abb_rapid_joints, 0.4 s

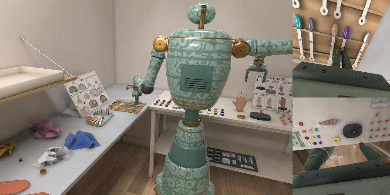R joints 13 95 -23 121 115 -91 57, 319 -439 292, 0 0 -100, 0 -100 0, 110. L joints -5 13 30 93 52 -113 95, 276 474 24, 1 1 -100, 100 -7 1, 7. Torso joints 446. Base. Camera -1342 18 654, 92 21 -32, 23 -97 2
T_ROB_R: MoveAbsJ [12.9,95.3,-22.7,121.2,115.0,-91.2,57.0], vmax, fine, tool0;
T_ROB_R: g_MoveTo 110.0;
T_ROB_L: MoveAbsJ [-4.9,13.4,30.0,93.2,52.2,-112.5,94.6], vmax, fine, tool0;
T_ROB_L: g_MoveTo 6.9;
Set_torso [446.0];
Set_base [0.0,0.0,0.0];

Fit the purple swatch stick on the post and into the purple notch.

T_ROB_L: MoveAbsJ [-4.8,12.0,35.8,103.6,61.5,-129.8,101.7], vmax, fine, tool0;
T_ROB_L: g_MoveTo 4.2;
